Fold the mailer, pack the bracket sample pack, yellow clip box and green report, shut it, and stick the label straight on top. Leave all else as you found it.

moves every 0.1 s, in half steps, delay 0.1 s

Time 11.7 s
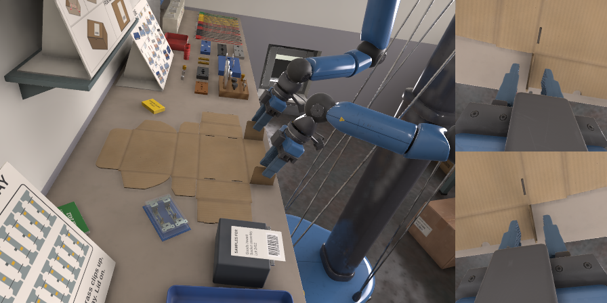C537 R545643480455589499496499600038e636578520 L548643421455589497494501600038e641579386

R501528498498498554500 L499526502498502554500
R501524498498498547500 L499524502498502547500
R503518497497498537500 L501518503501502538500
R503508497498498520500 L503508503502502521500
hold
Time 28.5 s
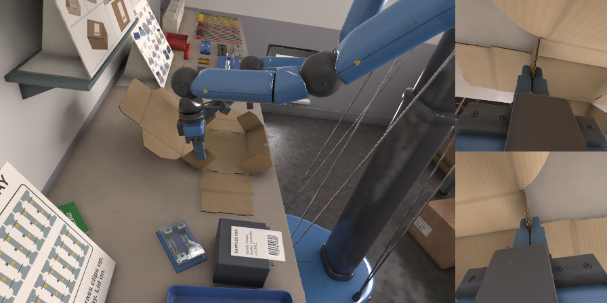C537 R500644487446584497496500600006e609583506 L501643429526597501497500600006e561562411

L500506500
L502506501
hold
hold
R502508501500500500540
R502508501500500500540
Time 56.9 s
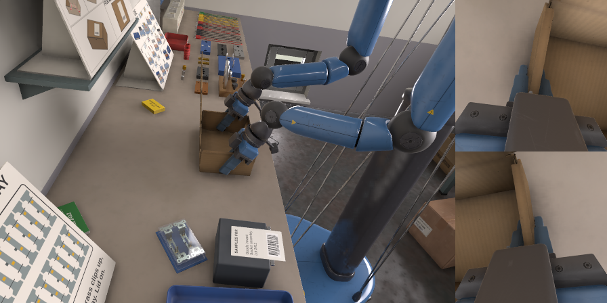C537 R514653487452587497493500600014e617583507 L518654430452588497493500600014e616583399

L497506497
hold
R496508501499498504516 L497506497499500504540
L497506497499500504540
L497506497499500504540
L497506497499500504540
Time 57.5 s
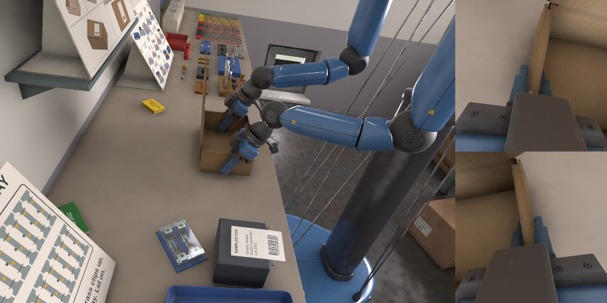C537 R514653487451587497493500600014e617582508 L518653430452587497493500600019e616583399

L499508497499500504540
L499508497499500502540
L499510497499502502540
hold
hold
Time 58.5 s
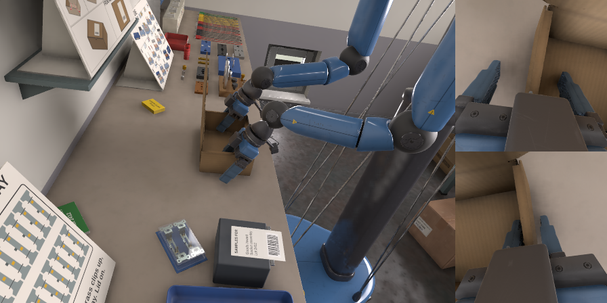C537 R514653487451587496493500600030e618582508 L518653430451587496493501600093e616583398

R527430502 L527428502
R533406502499500502500 L535406502
R536406505500500500500 L535408494498502499500
R532430525501502490500 L519434458490508493500
R524456545502504480500 L503466417478518485500
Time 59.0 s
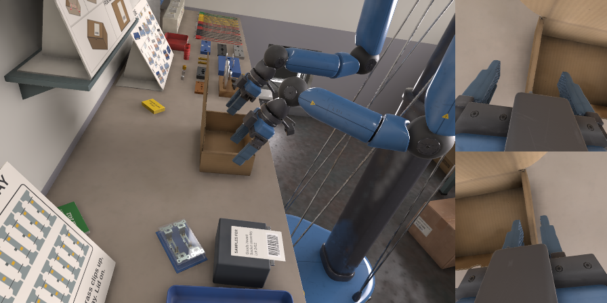C537 R522633489451587496492500600030e627581510 L525633428451587496495502600093e624582394

R519468554503504478500 L490486396472528475500
R518472550500502479500 L486492389472534470500
R513482531500502487500 L489494388476538469500
L491494388481540467500
L493494389487542467500
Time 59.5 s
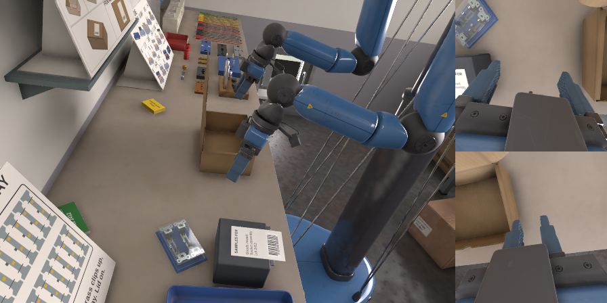C537 R526626500466594498495500600030e626581507 L523629399471595487529521593093e621583398

L491494388492544470500
L489494388496544472500
L488494390502546473500
L490494392507546477500
L490494390510544482500
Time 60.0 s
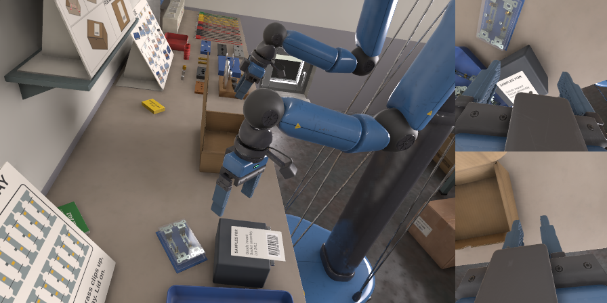C537 R526626500466594498495500600030e626582507 L521628369493599493570510571093e603582395

L490494390508534488500
L492494399506520494500
L497494436
hold
L500500500498500499500
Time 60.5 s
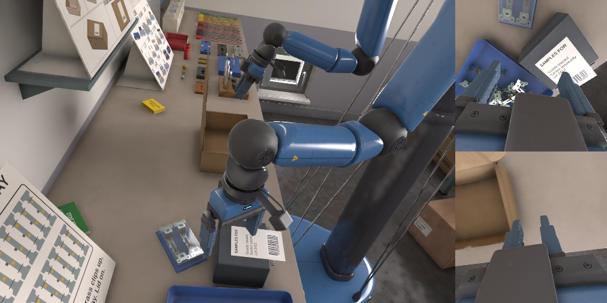C537 R526626500466594498495500600030e626582507 L519627345500600500584500554093e589577383

hold
hold
hold
hold
hold
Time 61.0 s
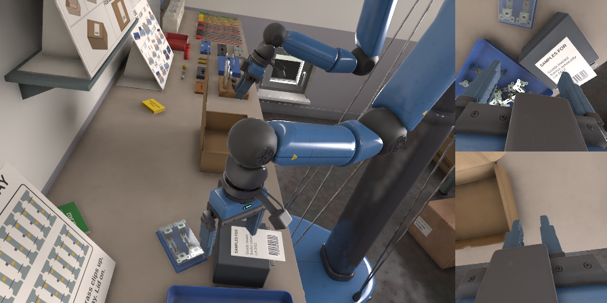C537 R526626500466594498495500600030e626582507 L519627346500600500584500554093e589577383

hold
hold
B502499500
B509494500
L500500500 B517488501
B524482501
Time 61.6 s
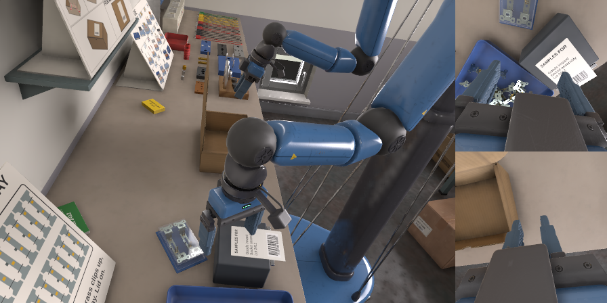C537 R525625501465594498495500600030e624582508 L518626346500600500584500554093e587577384

B529479500
B530479500
B527481500
B521485500
B514490501
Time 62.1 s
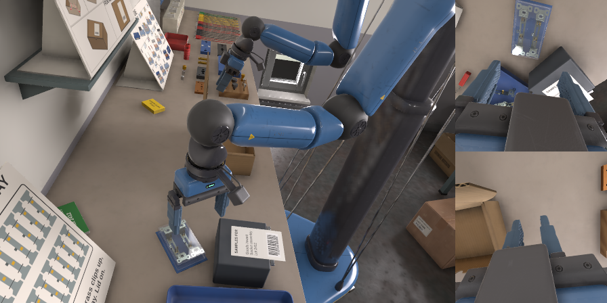C537 R508626511466594498495501600030e608582518 L502627357501600499584500554093e572577394

hold
hold
hold
hold
hold
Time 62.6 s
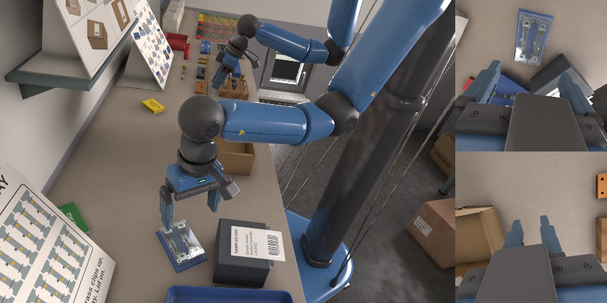C537 R506625513466594498495500600030e605582520 L499626358500600500584500555093e569577396

hold
R499500502
hold
hold
hold
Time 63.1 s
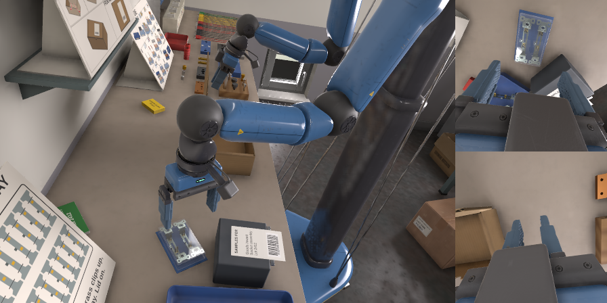C537 R505626513466594498495500600030e605582520 L499627358500600500584500555093e569577396

R500502500 L500502500
R499512502e500512500 L499512502e500512500
R500528500e500528500 L499526502e500528500
R500540500e500538500 L500540500e500538500
R500542500e500540500 L501542498e500540500
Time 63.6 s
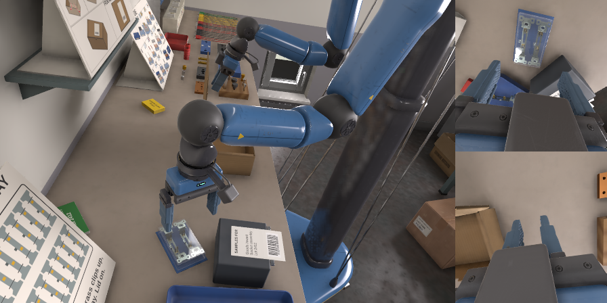C537 R506629513466594498495500600030e605584520 L499630358500600500584500555093e569580397

R500536500e500540500 L501538498e500540500
R500524500e498534499 L500524500e500532500
R500510500
L500500500
hold
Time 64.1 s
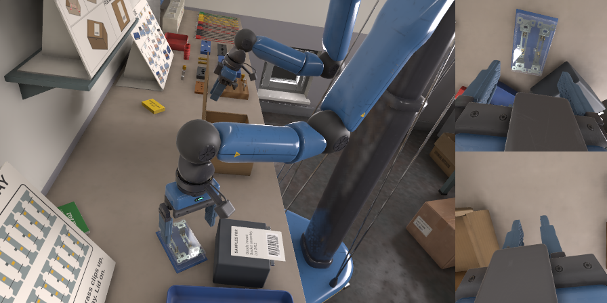C537 R506637513466594498495500600030e605593520 L499638358500600500584500555093e569589396

hold
hold
L488540513
L478578524
L484580518
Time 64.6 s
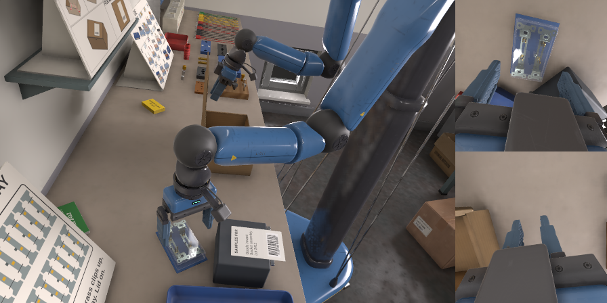C537 R506637513466594498495500600030e605593520 L497644360501600500584500555093e568589397

L494564506
L500538500
L501516498
hold
L500500500
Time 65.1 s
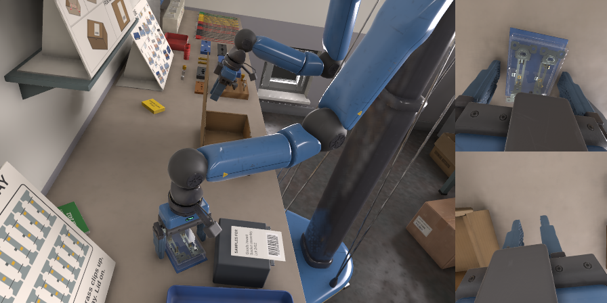C537 R506637513466594498495500600030e605593520 L496656361501600500584500555093e567588397

hold
hold
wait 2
L501498503
hold
L499500502
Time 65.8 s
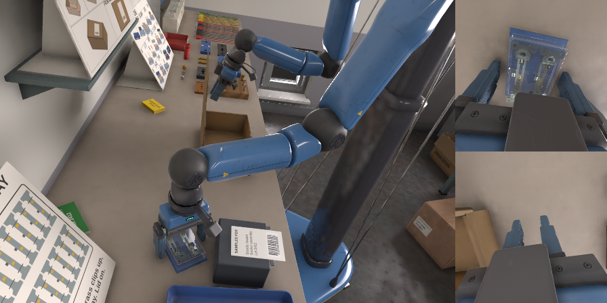C537 R506637513466594498495500600030e605593520 L496656362500600500584500555093e567588397

hold
hold
L500500500500502500460
L500498500500502500460
L500498500500500500460
L500500500500500500460
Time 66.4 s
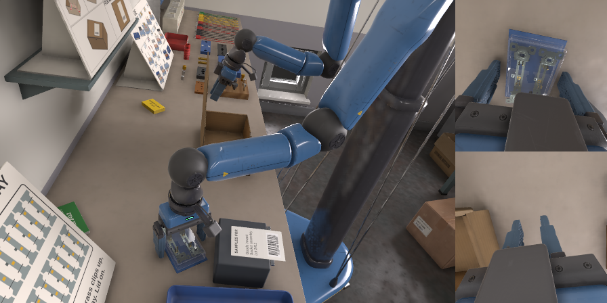C537 R506637513466594498495500600030e605593520 L496656362500600500584500554090e567588397

L500500500500500500460
L500500500500500500490
L500498500500500500490
L500490500500500500490
L500478500
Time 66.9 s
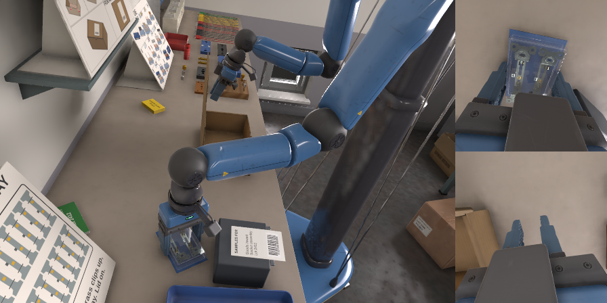C537 R506637513466594498495500600030e605593520 L496656362500600500584500554069e567588397

L502454501
L502432501
L500428500
L500440500
L500466500
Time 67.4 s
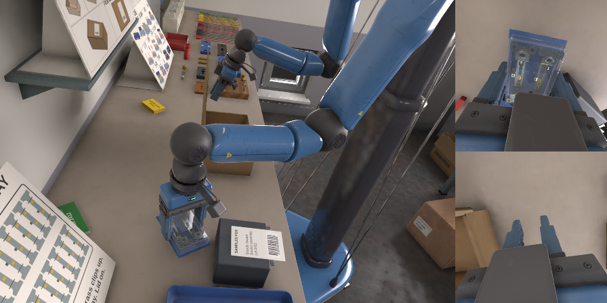C537 R506637513466594498495500600030e605593520 L496641362500600499584500554069e567588397

hold
hold
hold
L519472527500490500500
L539448558500480500500
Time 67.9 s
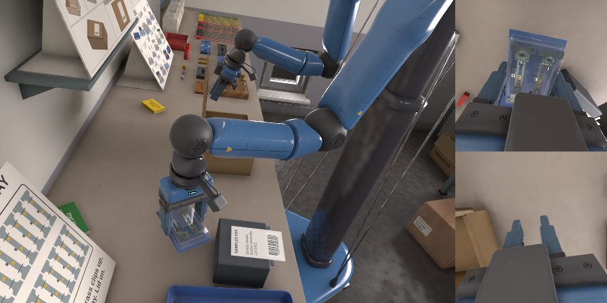C537 R506637513466594498495500600030e605593520 L496637363500600500583500555069e567588397

L554462584500474500500
L561486599502468501500
L564498604502464501500
L566500604503464499500
L564502604503464499500
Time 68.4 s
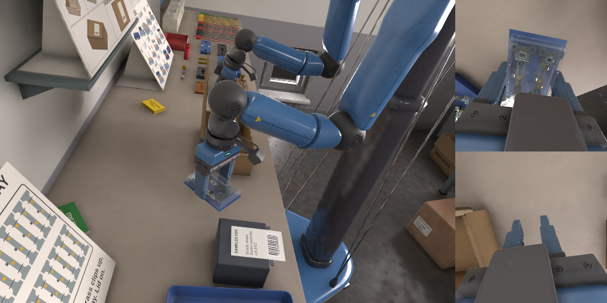C537 R506637513466594498495500600030e605593520 L512631387499600499564501577069e584593408

L559502606500464500500
L549500612500464500500
L535502616503464499500
L515504620504462499500
L498504621504462501500
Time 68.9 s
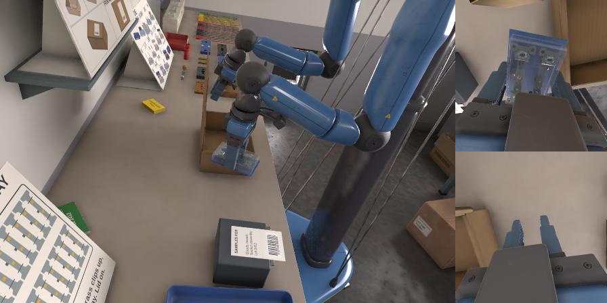C537 R506637513466594498495500600030e605593520 L524631418500600499534501594069e601594411

L487504622503464499500
L481504622503464499500
L479502621502464501500
L478502623502466501500
L479502621502478501500
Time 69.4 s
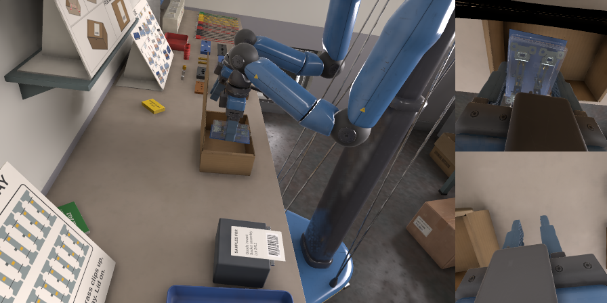C537 R506637513466594498495500600030e605593520 L520632451500600499500501600069e590594414

L480502613502490501500
L487502569
L495500524
hold
hold
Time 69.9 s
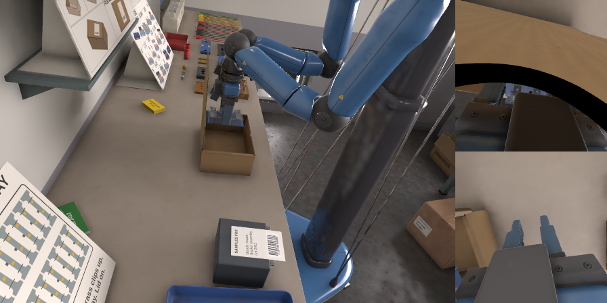C537 R506637513466594498495500600030e605593520 L516633470500600500492500600069e579592424

hold
hold
L501538503
L504576501501500498500
L504590499
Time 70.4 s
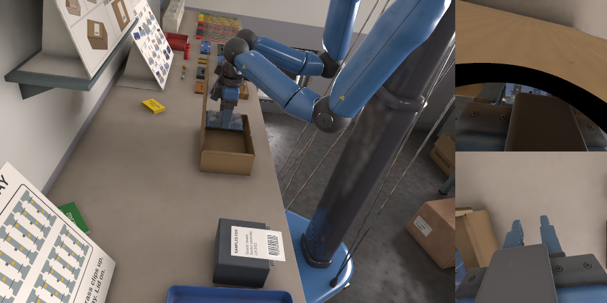C537 R506637513466594498495500600030e605593520 L516639470500600500492500600069e580592424

L502582501
L502558501
L500532500
L500514500
L500506500
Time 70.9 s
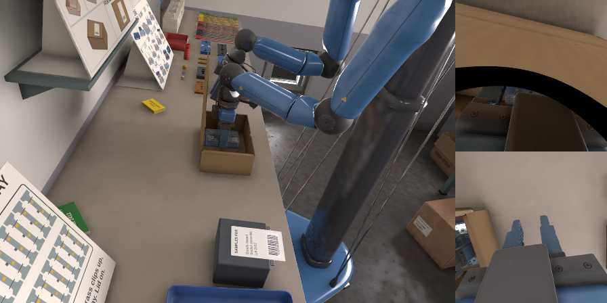C537 R506637513466594498495500600030e605593520 L517655470500600500492500600069e581592423

hold
hold
R500500500500500500538 L500500500500500500517
hold
hold
hold
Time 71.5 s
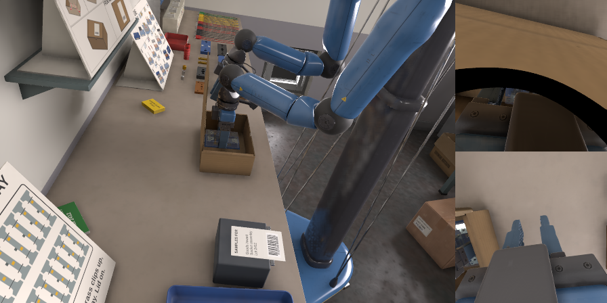C537 R506637513466594498495500600032e605593520 L517655470500600500492500600069e581592423

hold
hold
hold
hold
R500490500500502500500 L500492500
R496452505499510497500 L500456500
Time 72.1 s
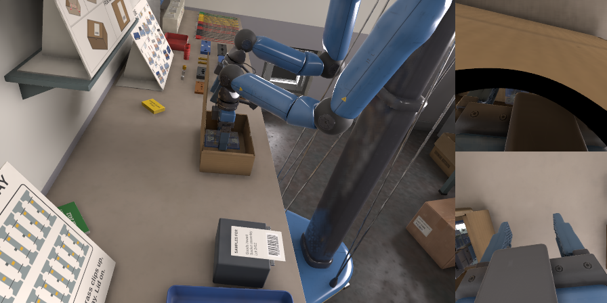C537 R506637513466594498495500600068e605593520 L517655470500600500492500600086e581592423

R488416517497518495500 L500418500
R469428547496526492500 L500404500
R445460571497532491500 L504408493499500502500
R423484566497534491500 L524442463496496513500
R407494544498534493500 L545478430490490524500
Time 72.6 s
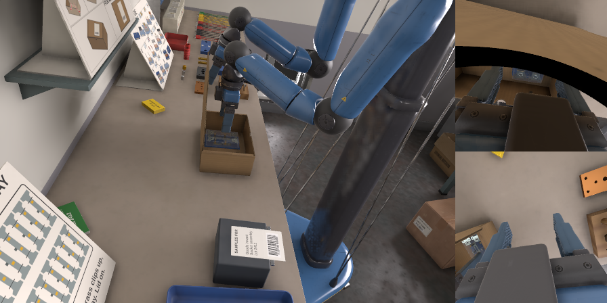C537 R499623522470596502514503599068e591594519 L517635470499600500492499600086e581592423

R403498501500534494500 L556494413489488534500
R407498463500534494500 L560496410491492541500
R410496440500534494500 L560494410493498544500
R410500432499534496500 L556494413495502544500
R412514433501534498500 L554494414497508543500
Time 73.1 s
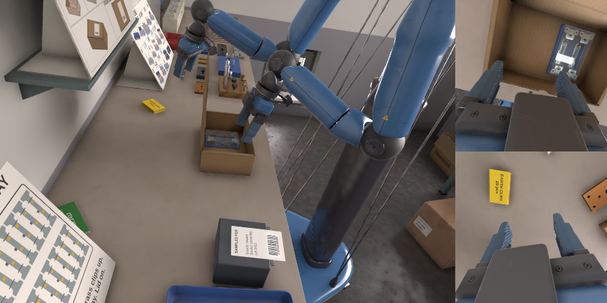C537 R473622521479597509546502589068e561589518 L532632448467594492484503599086e609593400

R420532440501532498500 L553494416498512539500
R447564456501524498500 L555494417501514532500
R476586478500514500500 L552494422501514523500
R494560492 L534494452500508513500
hold
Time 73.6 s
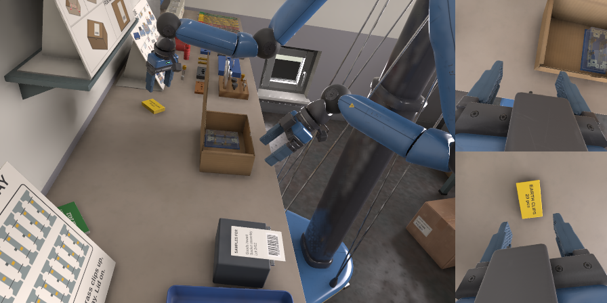C537 R455635508485598514567499574068e543581512 L547630425437578497494500600086e633572365

R500504500 L500500500
R500504500500500500500
hold
hold
hold
